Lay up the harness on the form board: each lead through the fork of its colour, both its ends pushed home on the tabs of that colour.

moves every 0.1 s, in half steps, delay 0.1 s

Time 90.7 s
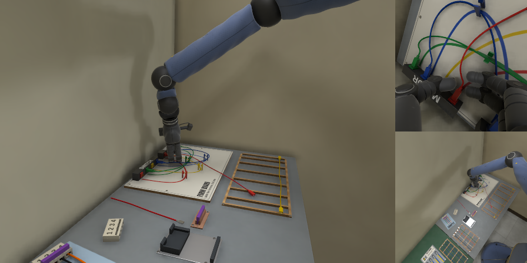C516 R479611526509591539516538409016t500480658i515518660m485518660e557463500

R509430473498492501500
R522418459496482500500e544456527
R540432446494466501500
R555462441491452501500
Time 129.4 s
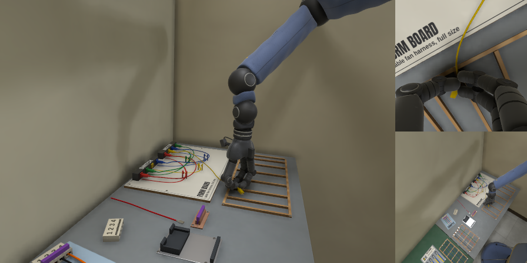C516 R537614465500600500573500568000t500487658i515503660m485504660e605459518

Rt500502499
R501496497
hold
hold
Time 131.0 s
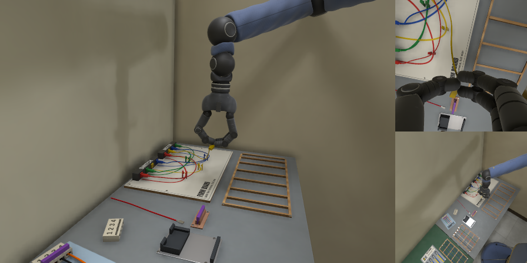C516 R515577469500600499598500480000t500487658i515502660m485504660e603450518

R452486510499568498500
R452492510500568500500e458496493
R451498508502568499500e456496489
R452500510500568500500e457502491
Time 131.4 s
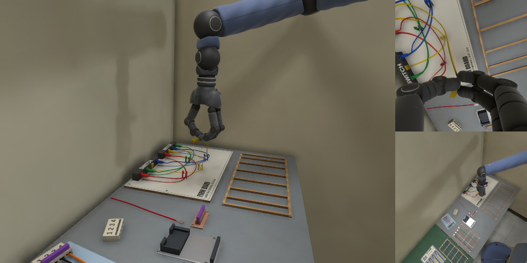C516 R504574471500600499576500434000t500487658i515502660m485504660e595450517

R454504509500568500500e463508490
R453504512501568502500e463506490
R454504509501564502500e465504488
R459502509500560500500
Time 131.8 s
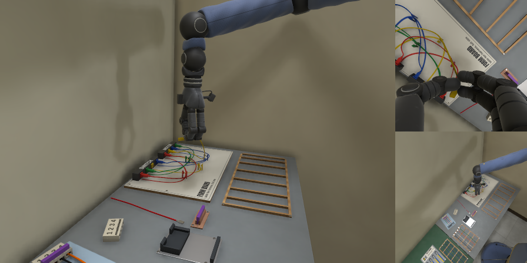C516 R494575474500600500534500406000t500487658i515502660m485504660e587450514

R471502506500546500500
R481500504500532500500
R491496501501516502500
Rt500503499i500497499m500498499
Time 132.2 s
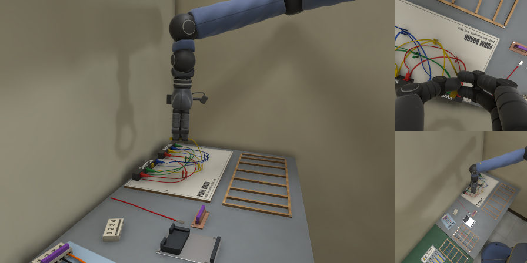C516 R486577476501600500499500400000t500487658i515502660m485504660e581451512

Rt500502499i500498499m500499499
hold
R501500497
R495512496m500498499
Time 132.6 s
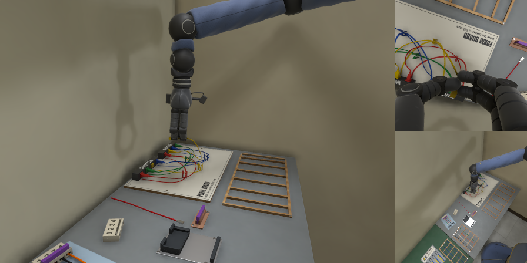C516 R486576476500600500496500400000t500487658i515503660m485504660e581451512

R491524496
R485534495
R482538494
R481540493
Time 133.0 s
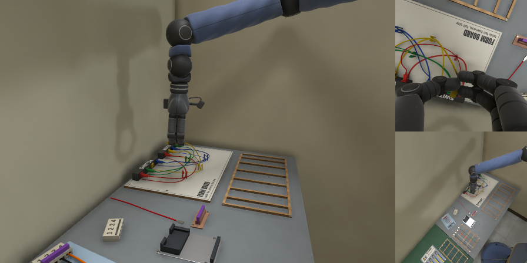C516 R484582475500600500496500400000t500487658i515503660m485504660e577453511

R485542490
R485540490e471516487
R487542487e470516485
R496544481
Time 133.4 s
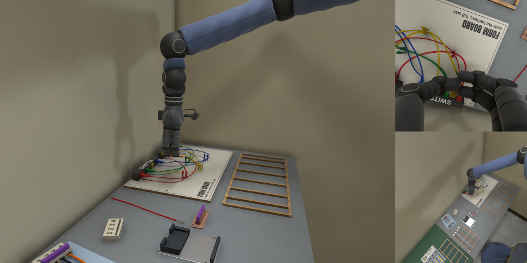C516 R480592474500600500497500400000t500487658i515503660m485504660e571457508

R507546477498500501500t500503499
R509542480498496501500t500502499
R503532489499492503500
R482518513501488502500
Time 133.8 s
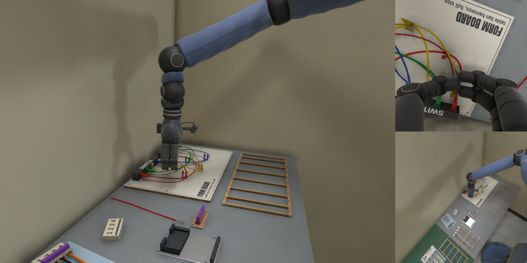C516 R479602470500600500498500400000t500488658i515503660m485504660e568461506

R461506540499486503500
R464502559495488510500
R484504573491490517500e543500521
R503510578489492521500e566502528
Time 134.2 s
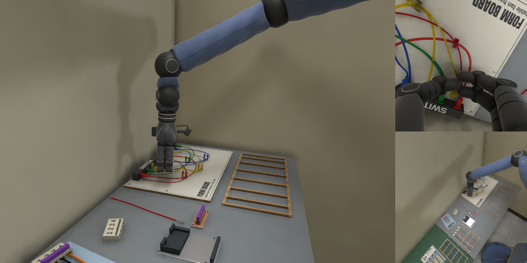C516 R473606477498600498507498400000t500488658i515503660m485504660e567463505

R509514569487492522500t500503498e562510525
R505520544493496516500i500497498m500497498
R500524519498498508500t500504498
R497516502i500496498m500496498
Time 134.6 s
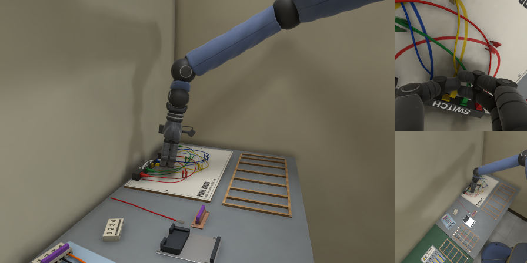C516 R473610491485598490513491401000t500488658i515503660m485504660e577464510

Rt500503499i500497499m500498499
Rt500502499i500498499
hold
hold
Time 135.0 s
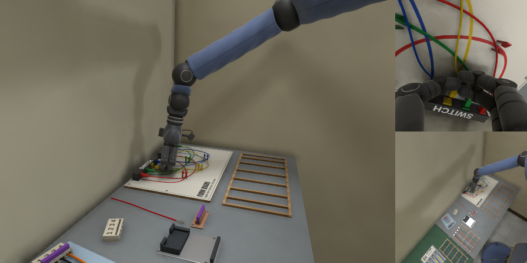C516 R472612492484598489513491401000t500488659i515503660m485504660e578465510

hold
R500496500498502501500
R498494504
R496494505501502502500
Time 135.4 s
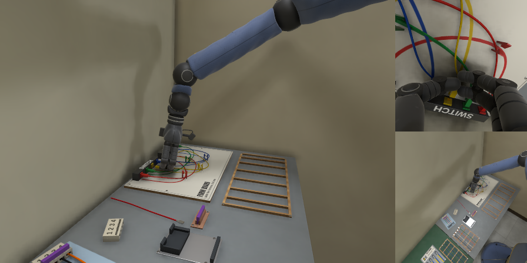C516 R473612492484598489513491401000t500488659i515503660m485504660e578465510

R494494501
R491496501
R489496502
R488494500
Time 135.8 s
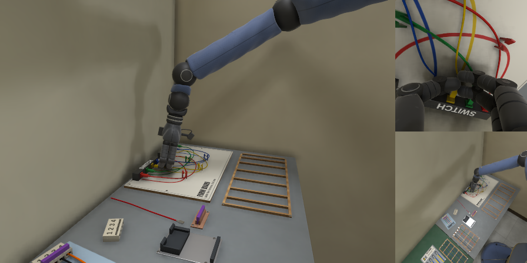C516 R471612493483598489512491401000t500488659i515503660m485504660e577465510

R487494501
R485494502t500503498i500497498m500497498
R483494503m500496498
R480496502t500503498i500496498
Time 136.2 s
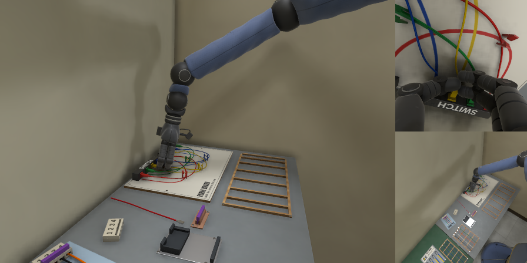C516 R470612494483598490512491401000t500488658i515503660m485505661e576465509

R480496502t500503498m500495497
R476494503498500501500t500503498
R472494503i500495497m500494497
R468494505
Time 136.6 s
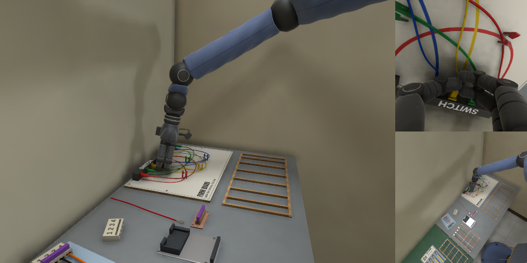C516 R469612494484598490511491401000t500490658i515504660m485506661e575466509

R501496497
hold
R500496500
hold
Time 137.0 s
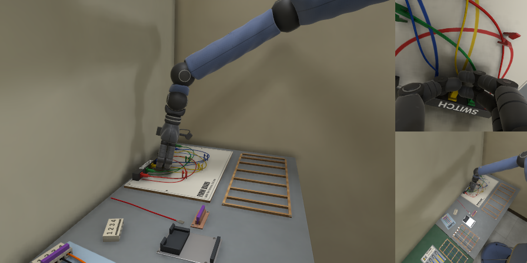C516 R469612493483598490511491401000t500489658i515504660m485505660e576466509

R495494499500500500500i500495498
hold
R496494498502500499500i500496498m500496498
R498494497506500499500t500499499i500503499m500502499
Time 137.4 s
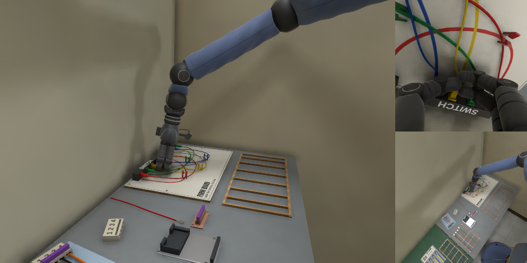C516 R469612494483598490511491401000t500489658i515503660m485505660e576466509

R500494496512500497500t500493501i500511500m500510500
R501494495520500495500t500491502i500515500m500510499
R503494493524500493500t500491502m500512501
R505494492522500494500t500495500m500507500
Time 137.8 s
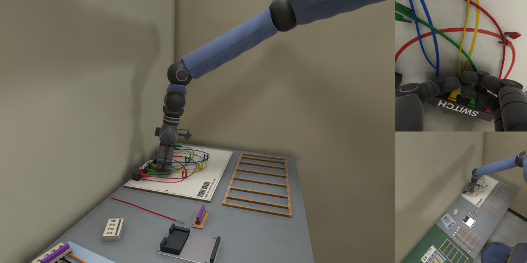C516 R469612494485599498511500401005t500484659i515512660m485512660e573465508

R504496495514500496500t500499499
R502496496506500499500
hold
hold
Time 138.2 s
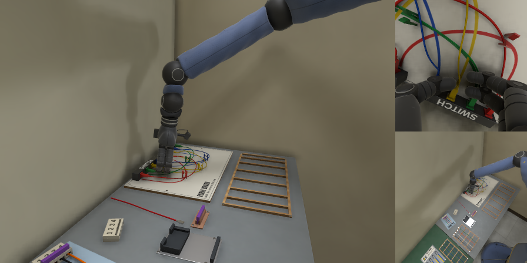C516 R470612493488599509512510401016t500480658i515518660m485518660e570465507

R501478497
R499460491501500497500
R493456469501498486500e458484481
R486470446500498477500e417490459
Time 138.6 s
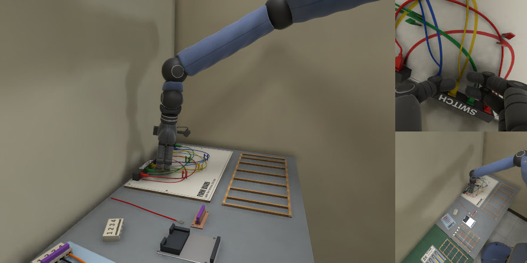C516 R469608493489599509512510401016t500480658i515518660m485518660e570463507

R483500449501500478500
R489528467501500486500
R498534485
R502526496
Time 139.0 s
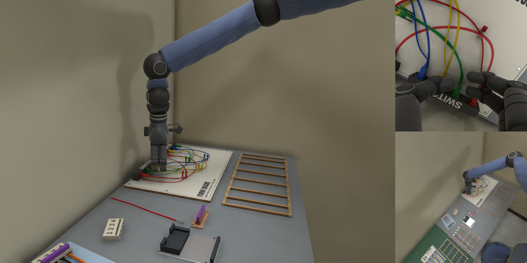C516 R467607484502600509514508401016t500480658i515518660m485519660e556463500

R503510498
hold
hold
R501498497
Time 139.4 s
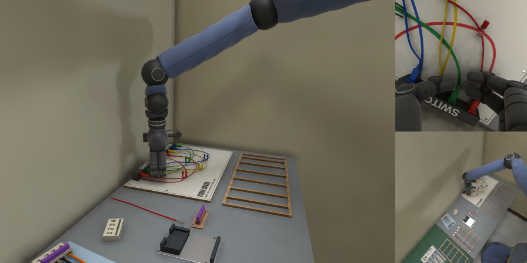C516 R467611483503600509514508401016t500480658i515518660m485518660e554465498

R502498499
hold
hold
R503496501
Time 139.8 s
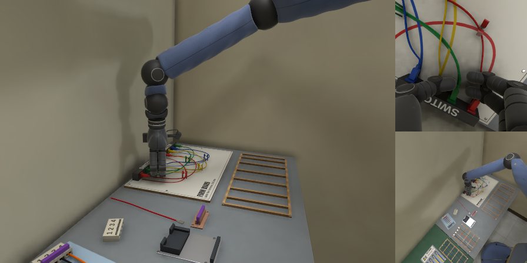C516 R467612483503600509514508401016t500480658i515518660m485519660e554466498

hold
hold
hold
R502496496500498500500t500506500i500495500m500495500
R501496495
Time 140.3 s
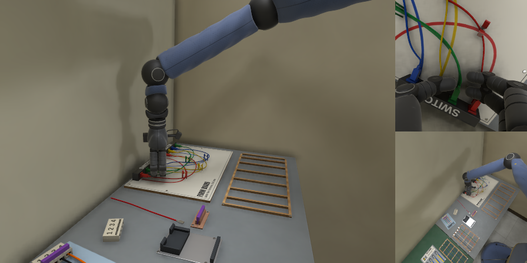C516 R467612484503600509514508401016t500480658i515518660m485519660e554466498

R502496496i500495500m500495500
Rt500504500i500495500m500495500
Ri500495500m500495500
Rt500503500i500495500m500495500
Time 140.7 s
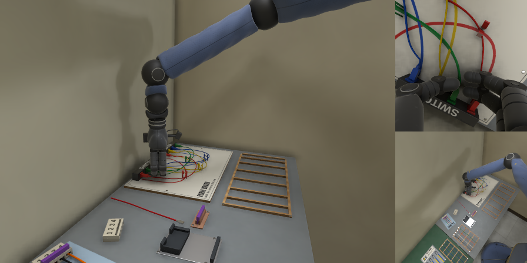C516 R467612483503600509515508401005t500486658i515513660m485513660e555466498

Rt500503500i500495500m500495500
Rt500504500i500495500m500495500
Rt500504500i500495500m500495500
Rt500501499i500499499m500499499
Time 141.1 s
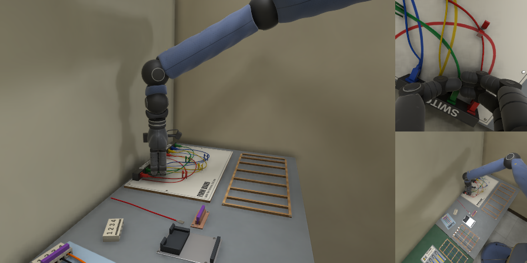C516 R467612483503600509515508401000t500490659i515507660m485507660e555466498

Rt500503498i500497498m500497498
Rt500505496i500496497m500495497
Rt500505497i500496498
hold
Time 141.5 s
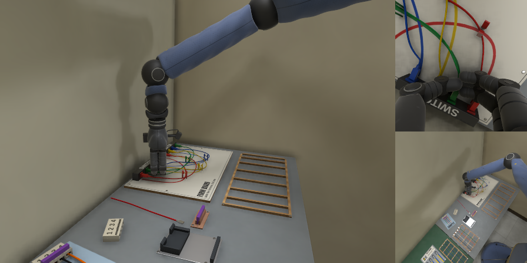C516 R467612483503600509515508401000t500491658i515505660m485507660e555466498

R502496496
hold
R501496497
hold
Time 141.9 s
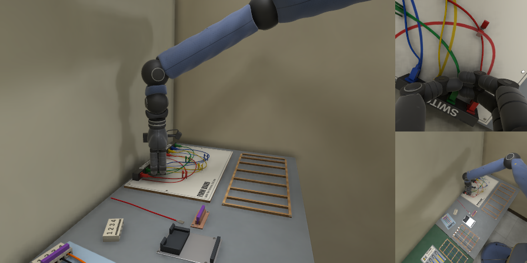C516 R467612483503600509515508401000t500491658i515504659m485506660e554466498

hold
R499496498
R495496499
R491496501
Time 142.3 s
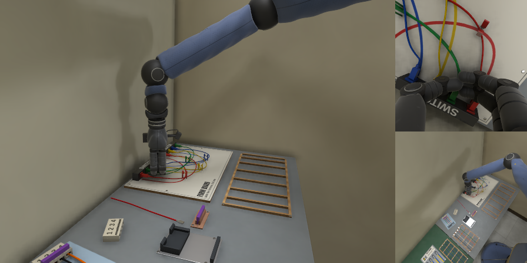C516 R467612483503600509515508401000t500492658i515504659m485506661e554466498

R488494500
R485494502
R482494501
R478494502
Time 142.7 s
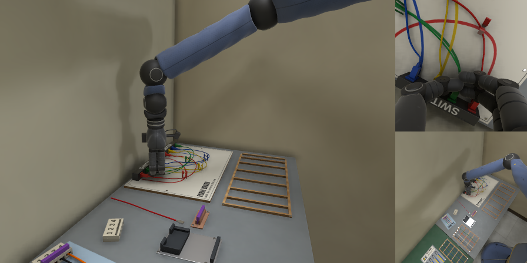C516 R466612483503600509515508401000t500493657i515504659m485508661e553466497

R501498497500500500500
R501496497
hold
hold
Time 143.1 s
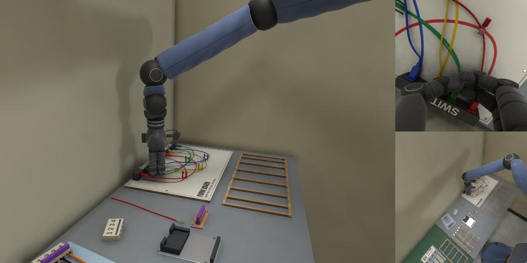C516 R466612483503600509516508402000t500493657i515504659m485507661e553466497

hold
hold
R500494496503502501500
R504494495507502500500t500501499i500500499m500497498
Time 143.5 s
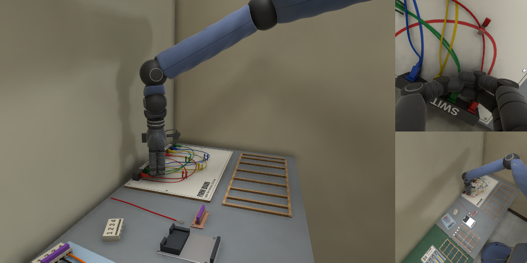C516 R466612483503600509515508402000t500493657i515504659m485507661e553466498

Rt500494501i500507501m500504499
Rt500489501i500511501m500510499
Rt500488501i500511501m500511499
Ri500513501m500510500
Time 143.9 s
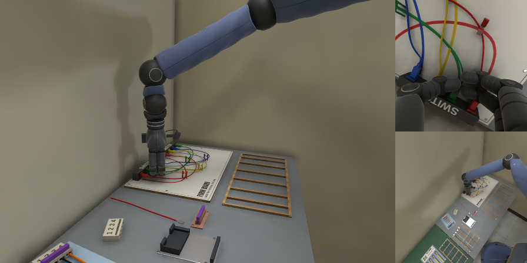C516 R466611483503599512515511402003t500485658i515510659m485512659e553466497

Ri500508501m500507501
Ri500504500m500506501
R501494497m500504501
R502476499i500499500
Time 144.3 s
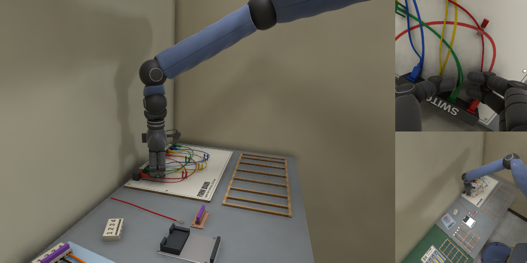C516 R467611483503599512515511402017t500480658i515519660m485520660e553466497

R505458504m500500501
R514456531496500500500m500498500
R524468563489500502500m500497500
R530484585486500504500e551494530
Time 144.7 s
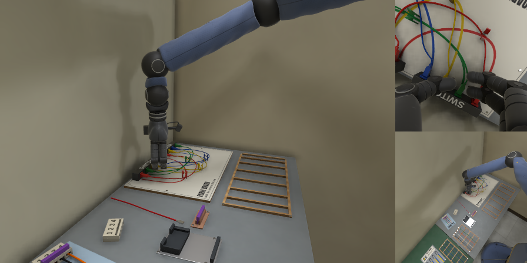C516 R468604488503600509515509401018t500480658i515519660m485520660e557463500

R530498585486500504500e547498523
R521516565490500503500
R511530538
R506536513498500501500
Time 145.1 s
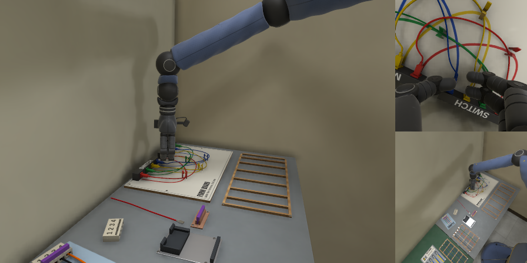C516 R473606503501600500514500401017t500480658i515519660m485519660e567462506

R503526501
R503514498
hold
hold
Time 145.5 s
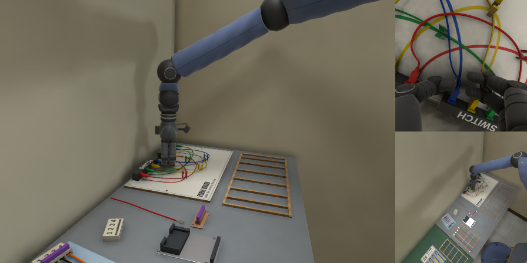C516 R473612505500600500514500401017t500480658i515519660m485519660e566465505

hold
R501494497t500504500i500496500m500496500
Ri500495500m500495500
Rt500504500i500495500m500495500
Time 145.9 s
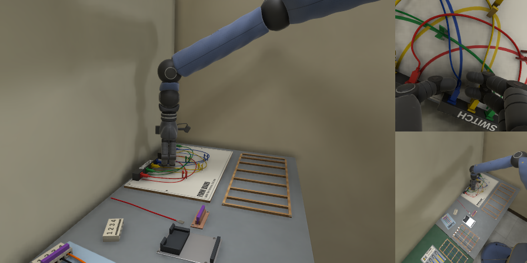C516 R473611505500600500514500401013t500481658i515517660m485517660e566465505

R501496497t500504500i500495500m500495500
Ri500495500m500495500
Rt500503500i500495500m500495500
Rt500504500i500495500m500495500
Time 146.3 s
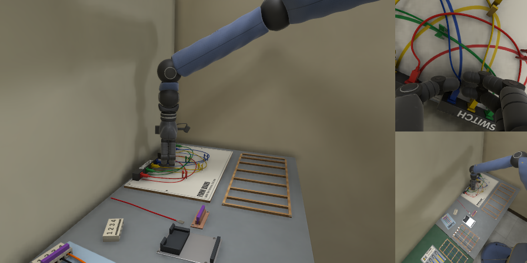C516 R473611505500600500514500401003t500486658i515511660m485511660e566465505

Rt500504500
Rt500504500
Rt500500499
Rt500501499i500497499m500497499
Rt500503498i500496498m500496498
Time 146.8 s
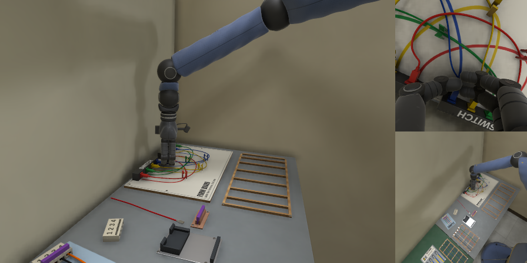C516 R473611505500600500514500401000t500490658i515507660m485507660e566465505

Rt500504498i500496498m500495498
R497496499
R491496501t500501500i500499500m500497499
R489496502t500499500i500500501m500498499
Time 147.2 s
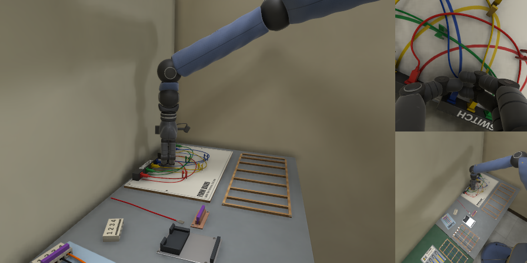C516 R473611505500600500514500401000t500492657i515505659m485506660e566465505

R487494501501500502500t500500501i500499500
R483494503t500501500i500498499m500496498
R479494504t500502499i500497498
R474494504
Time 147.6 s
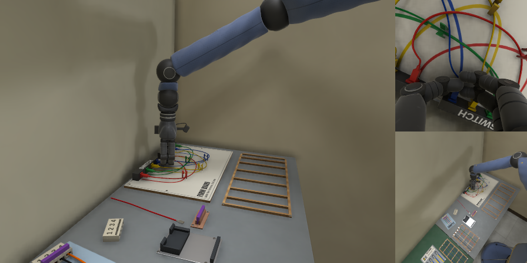C516 R472611505500600500514500401000t500493657i515505660m485507661e565466504

R501498497m500494497
R502496496
hold
hold
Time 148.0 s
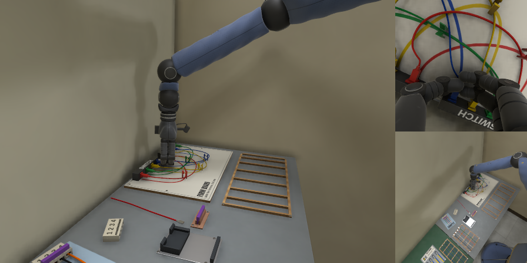C516 R472612505500600500515500401000t500493656i515505659m485507660e566466505

hold
hold
R501494497t500500501i500498499
R502494496t500496501i500503500m500501499
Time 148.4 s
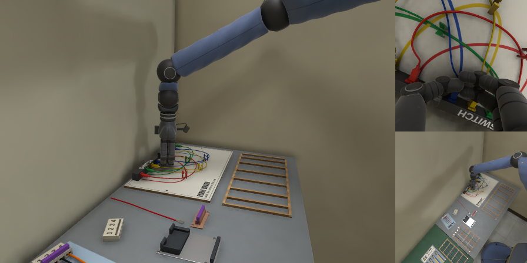C516 R472612505500600500514500401000t500493656i515505659m485507660e566466505

Rt500490503i500510501m500508500
Rt500488502i500511500m500510499
R503496498t500488503i500511501m500511501
Rt500493501
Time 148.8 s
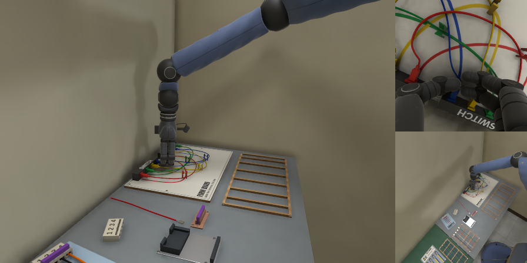C516 R472611505500600500514500401004t500486658i515512660m485512660e566466505

Rt500498500
Rm500501500
R501486497
R502466499
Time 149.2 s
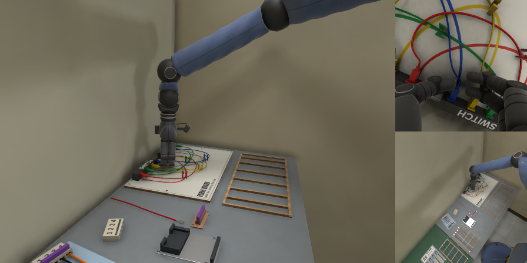C516 R473611505500600500514500401016t500480659i515518660m485518660e566466505

R508456516503500498500
R517462543508500498500
R526476566514500496500
R527488579516500495500e497496499
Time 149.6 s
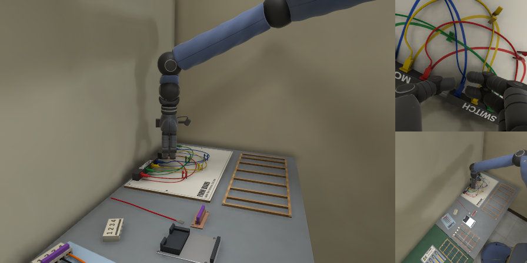C516 R474604509501600503514503401016t500480659i515518660m485518660e569462507

R523506568513500494500e489500493
R515526545510500497500
R509534523
R504532507504500500500
